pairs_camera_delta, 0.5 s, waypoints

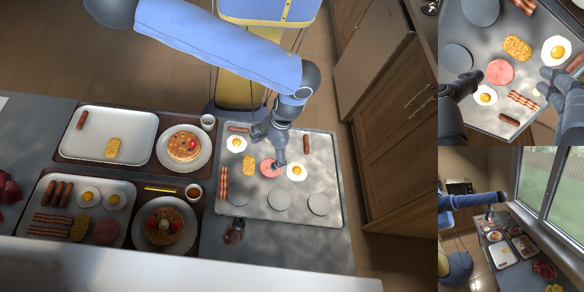R 162 20 955, -8 49 87, -41 -81 42, 94, tips 0 -59 177, 15 58 178, -15 58 178. Base. Camera 938, 7 -50 -86

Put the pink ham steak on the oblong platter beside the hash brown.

position x=+54 y=+18 z=+21 rotation rx=-0.2 ry=+2.8 rz=+3.9 grip=+1 thumb thumb_x=+0 thumb_y=+0 thumb_z=+0 index index_x=+0 index_y=+1 index_z=+0 middle middle_x=+0 middle_y=+1 middle_z=+0 | base forward=+0 left=+0 turn_left=+0.0
